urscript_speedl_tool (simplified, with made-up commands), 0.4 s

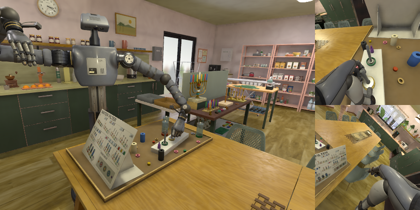R -570 36 763, -1 100 0, 78 0 -62, 96, tips 15 -12 123, 21 106 124, 4 106 125, -13 107 122, -28 104 102. L 116 528 1091, -36 92 15, 16 -10 98, 28, tips 16 -17 106, 16 -76 107, 6 -44 73, -10 -40 65, -21 -39 59. Base. Camera 1361, 1 27 96, 100 -3 0

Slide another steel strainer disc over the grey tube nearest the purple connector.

right: speedl(in_tool([0.000, 0.000, 0.000, 0.00, 0.00, 0.00]), a=5)
right: rq_move(0)
right: set_thumb([0.000, 0.000, 0.000])
right: set_index([0.000, 0.000, 0.000])
right: set_middle([0.000, 0.000, 0.000])
right: set_ring([0.000, 0.000, 0.000])
right: set_little([0.000, 0.000, 0.000])
left: speedl(in_tool([0.084, 0.014, -0.157, -0.01, 0.00, 0.01]), a=5)
left: rq_move(180)
left: set_thumb([0.000, 0.000, 0.000])
left: set_index([0.000, 0.000, 0.000])
left: set_middle([0.000, 0.000, 0.002])
left: set_ring([0.000, 0.000, 0.003])
left: set_little([0.000, 0.000, 0.000])
set_base([0.000, 0.000, 0.000])
